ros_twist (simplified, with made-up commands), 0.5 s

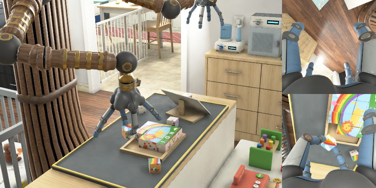R 578 -429 115, -8 13 -99, 72 -67 -15, 36, tips 0 -28 179, 132 0 168, 0 28 179, -133 0 167. L 575 755 289, 0 0 -100, 0 -100 0, 195, tips 0 110 179, 110 0 179, 0 -110 179, -110 0 179. Base. Camera 1180 -1656 801, -38 85 -37, 92 39 -4

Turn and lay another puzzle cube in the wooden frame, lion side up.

right_twist: {linear: {x: 0.001, y: 0.048, z: -0.006}, angular: {x: 0.38, y: 0.08, z: -1.51}}
right_gripper: {position: 0.021}
right_thumb: {thumb_x: 0.000, thumb_y: 0.000, thumb_z: 0.000}
right_index: {index_x: 0.000, index_y: 0.000, index_z: -0.002}
right_middle: {middle_x: 0.000, middle_y: 0.000, middle_z: 0.000}
right_ring: {ring_x: 0.002, ring_y: 0.000, ring_z: 0.002}
left_twist: {linear: {x: -0.001, y: -0.001, z: 0.001}, angular: {x: 0.00, y: 0.00, z: 0.00}}
left_gripper: {position: 0.195}
left_thumb: {thumb_x: 0.000, thumb_y: 0.000, thumb_z: 0.000}
left_index: {index_x: 0.000, index_y: 0.000, index_z: 0.000}
left_middle: {middle_x: 0.000, middle_y: 0.000, middle_z: 0.000}
left_ring: {ring_x: 0.000, ring_y: 0.000, ring_z: 0.000}
cmd_vel: {linear: {x: 0.000, y: 0.000}, angular: {z: 0.000}}
